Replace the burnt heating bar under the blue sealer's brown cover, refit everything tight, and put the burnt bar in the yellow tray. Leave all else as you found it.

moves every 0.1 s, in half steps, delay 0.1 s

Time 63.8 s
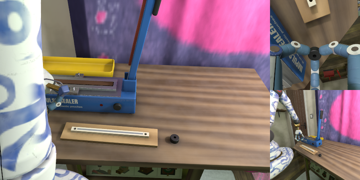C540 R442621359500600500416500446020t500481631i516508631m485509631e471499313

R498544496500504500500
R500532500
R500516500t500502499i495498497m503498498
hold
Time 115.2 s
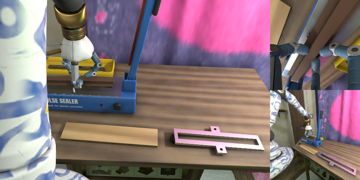C540 R465606386500600501504499600021t500479632i514510631m486510631e472501316

hold
hold
hold
R500508500501500503500
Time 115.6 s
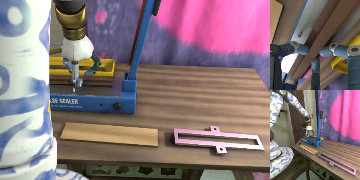C540 R465606387500600502504498600021t500479632i514510631m486510631e472501317

R500514500
R500518500
R500516500
R500512500
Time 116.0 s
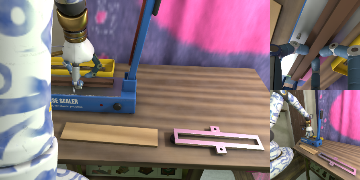C540 R465609387499600502504498600021t500479632i514510631m486510631e473502318

hold
hold
hold
R500506500
R500512500
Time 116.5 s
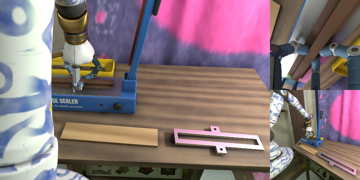C540 R465610387499600502504498600021t500479632i514510631m486510631e473502319

R500510500501500498500
hold
hold
Rt500504498i500497499m500497499
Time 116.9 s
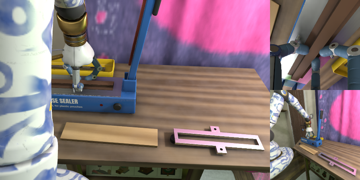C540 R465611387499600502504498600024t500478632i515511631m485511631e473502319

Rt500501500i500499500m500499500
Rt500499500i501500500m499500500
Rt500499500i501501500m499501500
Rt500498500i502501500m498501500
Rt500497500i502501500m498501500
Rt500494500i506503500m494503500
Rt500493501i507503501m493503501
Rt500494501i506502501m494502501
Rt500496501i504501501
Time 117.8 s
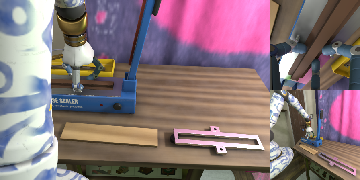C540 R465611387499600502504498600036t500472632i521514632m479514632e473502319

R498500499m498500501
R500478496
R501458487t500495502i505502502m494502502
R506462452t500494506i510505508m490505508
